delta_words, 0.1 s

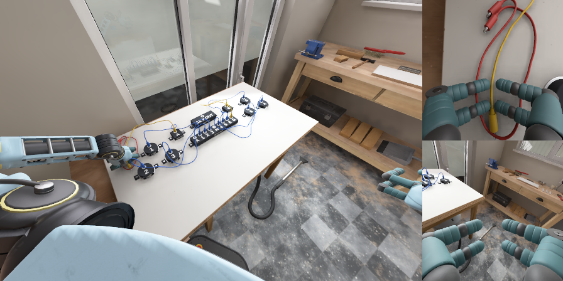R 531 357 181, 36 36 86, 92 -27 -27, 25, tips 19 -21 109, 19 21 109, -19 21 109, -19 -21 109. L -403 571 361, -25 91 33, 80 1 60, 6, tips 19 12 109, 19 -11 109, -19 -11 108, -19 10 108. Base. Head 22 50. Camera 591, 0 76 65, 100 0 0

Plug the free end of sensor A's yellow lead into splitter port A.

R right 0 tipaway 0t500500500i500500500m500500500r500500500 L right 6 down 1 away 11 tipaway 1 cw 13 close 1t500500500i500500500m500499501r500501501 B500500500
